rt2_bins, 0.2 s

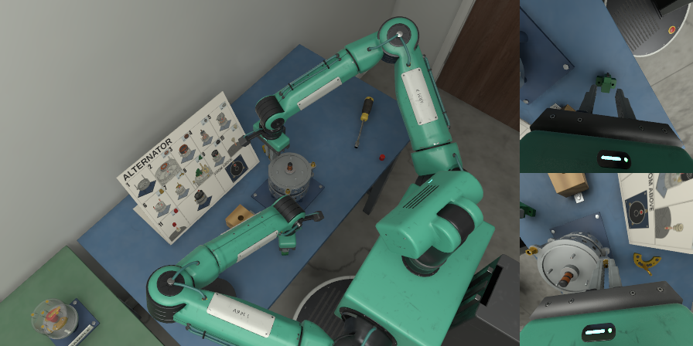R 555 -174 166, 0 0 -100, 98 -22 0, 9. L 378 10 59, 0 1 -100, -61 79 1, 36. Camera 146 429 1306, 30 -40 -87, -82 -58 -2

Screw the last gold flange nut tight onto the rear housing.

0 128 128 128 128 128 127 199 128 128 128 128 128 128 172
